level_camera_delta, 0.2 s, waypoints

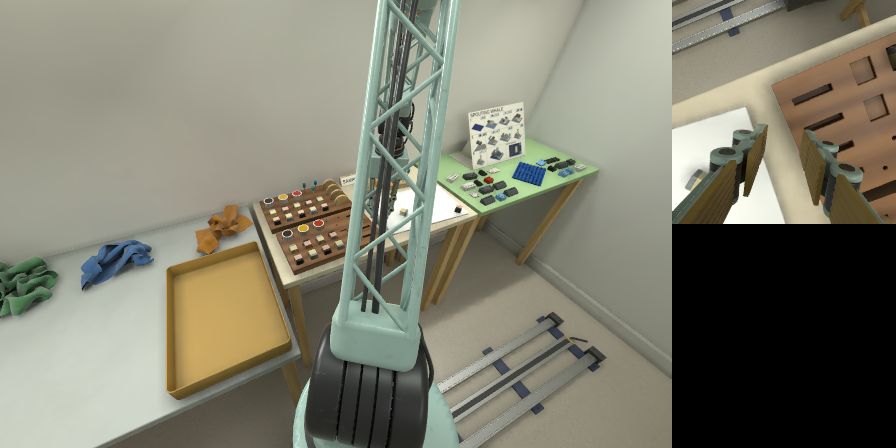R 163 639 781, -2 100 -1, -100 -2 8, 41. Base. Camera 738, 0 67 74, 100 0 0

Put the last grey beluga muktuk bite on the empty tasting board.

R591504568501537498500 B500500500
